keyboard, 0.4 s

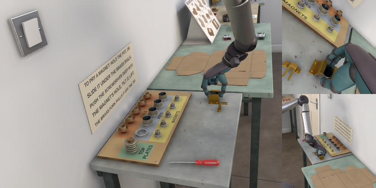R 216 540 1000, 1 100 0, -93 1 36, 29, tips 15 23 124, 24 68 126, 6 67 126, -10 40 66, -21 39 60. Base. Camera 554, -7 44 89, 99 15 0

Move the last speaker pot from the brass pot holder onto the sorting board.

> a2 w1 x17 thumb 1 8 -1 index -1 -5 -1 middle 0 -2 -2 ring 0 -1 -2 little 0 0 -3
